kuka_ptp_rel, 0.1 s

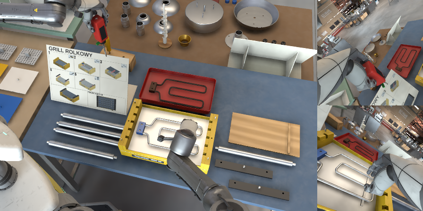R joints 77 67 -101 122 29 -41 83, 618 -170 149, 4 6 -100, 92 39 6, 32, tips 15 27 133, 25 75 135, 6 76 135, -12 76 132. L joints 111 83 -90 116 85 -69 60, 643 298 479, 0 0 -100, -100 0 0, 36, tips 14 -24 134, 26 -75 135, 7 -76 135, -11 -47 60. Torso joints 758. Base. Camera 148 -504 1280, 38 39 -84, 66 -75 -4

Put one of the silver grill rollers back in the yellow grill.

R: PTP_REL {A1 0.70, A2 1.39, A3 -0.94, A4 -2.88, A5 1.94, A6 3.96, A7 -3.28}
R: GRIP(26.0)
L: PTP_REL {A1 0.06, A2 0.00, A3 0.03, A4 -0.03, A5 0.06, A6 -0.06, A7 -0.04}
L: GRIP(20.8)
